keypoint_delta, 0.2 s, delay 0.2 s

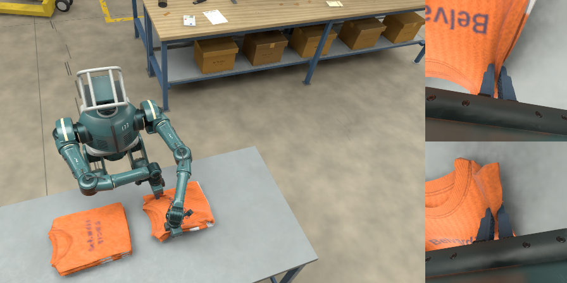R -154 1562 921, 4 99 -10, -40 11 91, 8. L -59 1562 723, -9 99 6, 38 10 -92, 8. Base. Camera 2407, 7 76 64, 100 -9 0

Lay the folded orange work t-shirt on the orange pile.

R506463496475502507479499499 L498464506483497483487500476 B500500500
